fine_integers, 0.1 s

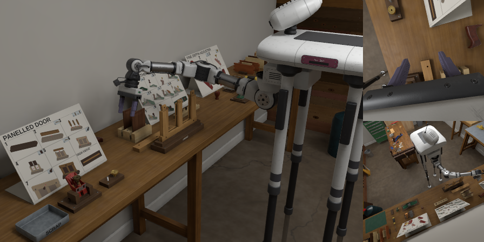R 791 379 222, 1 34 -94, 100 -2 0, 65. Base. Camera -370 1655 931, 51 -76 -41, -83 -55 0
79136,37940,22200,-20518,-20122,-3626,6457,0,0,0

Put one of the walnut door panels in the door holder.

79155,37946,22172,-20519,-20121,-3624,6457,1859,-3771,5
